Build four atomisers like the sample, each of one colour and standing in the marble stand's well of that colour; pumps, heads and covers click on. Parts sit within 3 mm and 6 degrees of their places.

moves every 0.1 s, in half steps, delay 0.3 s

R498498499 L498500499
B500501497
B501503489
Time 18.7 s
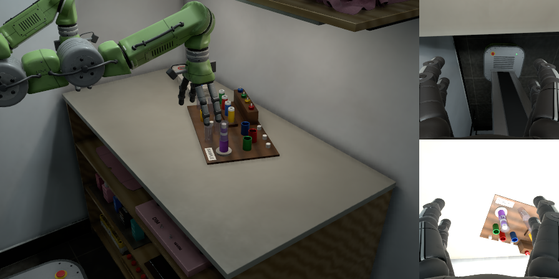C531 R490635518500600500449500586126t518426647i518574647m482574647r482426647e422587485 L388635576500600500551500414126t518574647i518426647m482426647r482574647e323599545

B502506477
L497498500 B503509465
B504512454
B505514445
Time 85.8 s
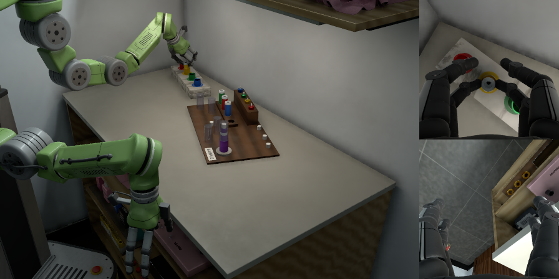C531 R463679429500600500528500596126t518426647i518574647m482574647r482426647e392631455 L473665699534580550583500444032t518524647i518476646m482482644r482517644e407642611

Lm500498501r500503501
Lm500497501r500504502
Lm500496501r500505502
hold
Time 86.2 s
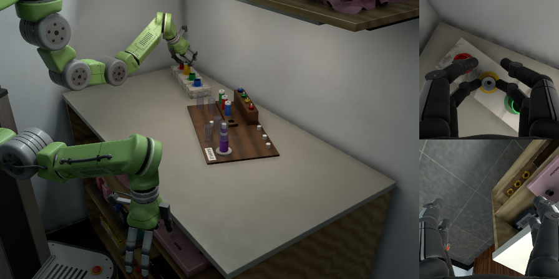C531 R463679429500600500528500596126t518426647i518574647m482574647r482426647e392631455 L473665699534580550583500444032t518524647i518476646m482480645r482519645e407642611

L498486499m500498501
L498466499
L506450482
L520448452500504500500
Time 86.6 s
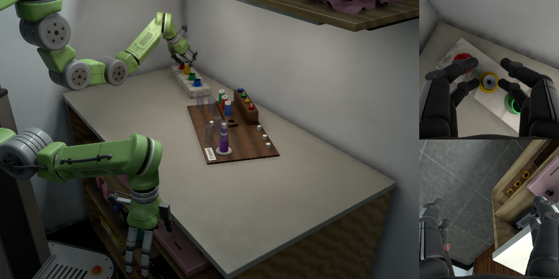C531 R463679429500600500528500596126t518426647i518574647m482574647r482426647e392631455 L473665699534580550583500444032t518524647i518476646m482477646r482523646e407642611

L532458425500506500500
L540472408499508502500
L543488400499508502500
L543494400500508500500
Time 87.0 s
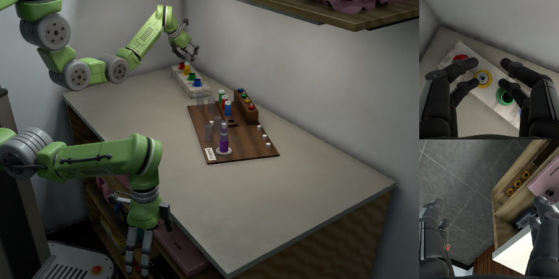C531 R463679429500600500528500596126t518426647i518574647m482574647r482426647e392631455 L476656694535580550582500443032t518524647i518476646m482476647r482523647e409639610

L543498400500508500500
L544498401500508500500
L544500401500508500500
L543502400497508500500
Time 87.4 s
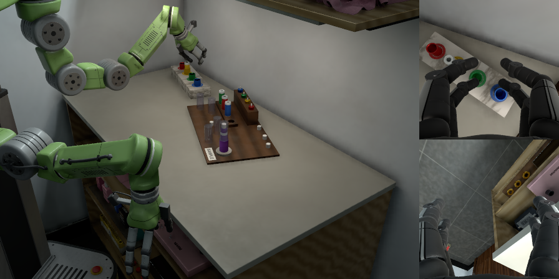C531 R463679429500600500528500596126t518426647i518574647m482574647r482426647e392631455 L485653674537579548579500439032t518524647i518476646m482476647r482523647e411641601

L543504400497508500500
L543506400500508500500
L543506400500508500500
L543506400500508500500
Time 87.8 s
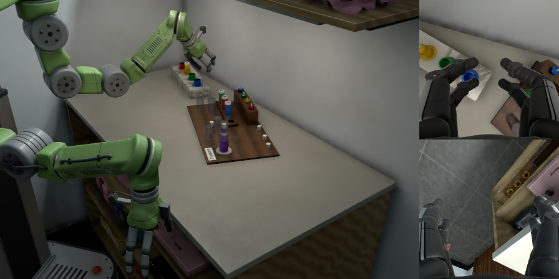C531 R463679429500600500528500596126t518426647i518574647m482574647r482426647e392631455 L495654653539580545575500434032t518524647i518476646m482476647r482524647e413643592

L544508401500508500500
L545512401500508500500
L543516403498508499500
L542520405498508499500
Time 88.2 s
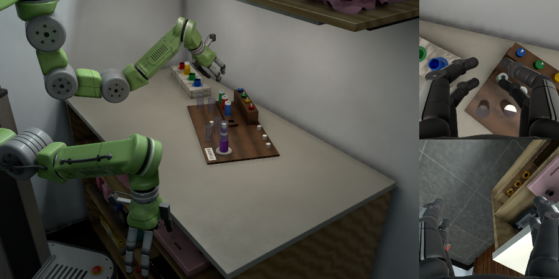C531 R463679429500600500528500596126t518426647i518574647m482574647r482426647e392631455 L504655633542580544572501430032t518524647i518476646m482476647r482524647e415644584

L537524415498508499500
L526526437500506500500
L514520463500504500500
hold
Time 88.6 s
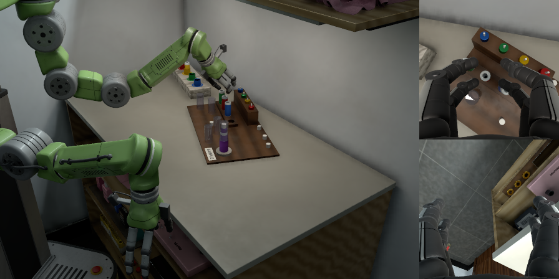C531 R463679429500600500528500596126t518426647i518574647m482574647r482426647e392631455 L513659613544580541568501427032t518524647i518476646m482476647r482524647e418645576

hold
hold
L497498500
L498500499
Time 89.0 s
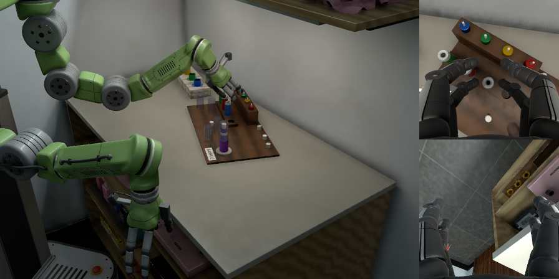C531 R463679429500600500528500596126t518426647i518574647m482574647r482426647e392631455 L516663606545580540566501425032t518524647i518476646m482476647r482524647e419646573

L498508499
L497516500
L497520500
L497518500
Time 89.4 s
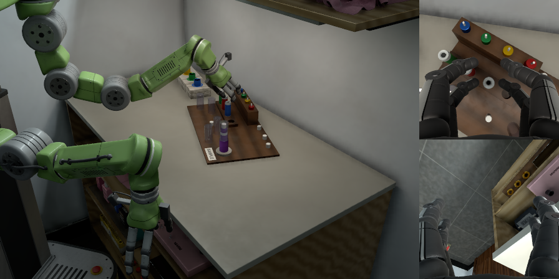C531 R463679429500600500528500596126t518426647i518574647m482574647r482426647e392631455 L516663606545580540566500425032t518524647i518476646m482476647r482524647e419646573

L497516500
L497514500
hold
L498502499
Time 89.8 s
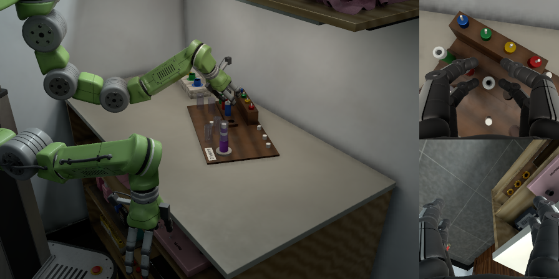C531 R463679429500600500528500596126t518426647i518574647m482574647r482426647e392631455 L516668607545580540566501425032t518524647i518476646m482476647r482524647e418648573

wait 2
Lt500496500i500502500m500503500r500497500
Lt500494500i500504500m500505500r500495500
Lt500494500i500504500m500505500r500495500
Lt500494500i500504500m500505500r500495500
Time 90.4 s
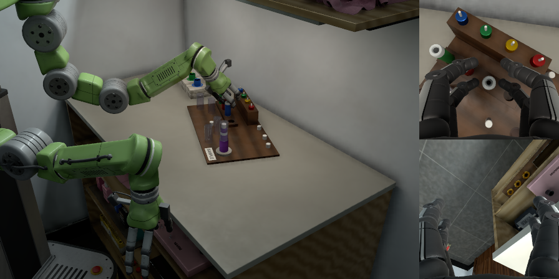C531 R463679429500600500528500596126t518426647i518574647m482574647r482426647e392631455 L516669607545580540566500425032t518524647i518476646m482476647r482524647e417649573

Li500504500m500505500r500495500
Li500504500
L497494500t500498499i500502500m500503499r500497499
L497476500t500500499i500503500m500503499r500497499
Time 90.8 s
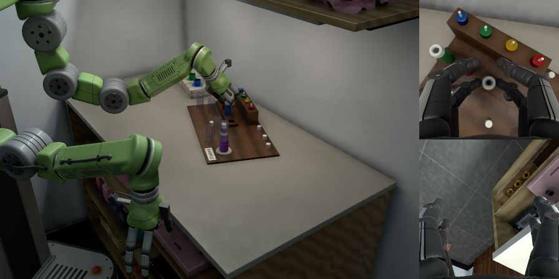C531 R463679429500600500528500596126t518426647i518574647m482574647r482426647e392631455 L516669607545580540566500425021t518517647i518480646m482481647r482519647e417649573

L497450500t500501500m500504499
L493422507r500496499
L486406519m500505499r500495499
L469422549
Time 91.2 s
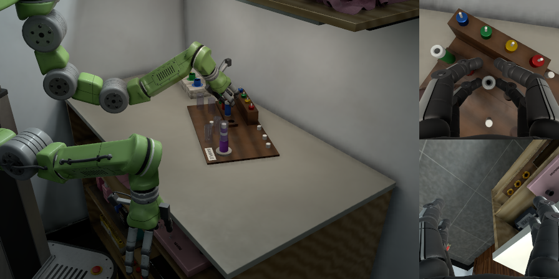C531 R463679429500600500528500596126t518426647i518574647m482574647r482426647e392631455 L516668607545580540566501425014t518514646i518483646m482482647r482518647e418648573

L454450578m500506499r500494499
L442474596500500500500m500506498
L440482600m500507498
L439488601r500493498
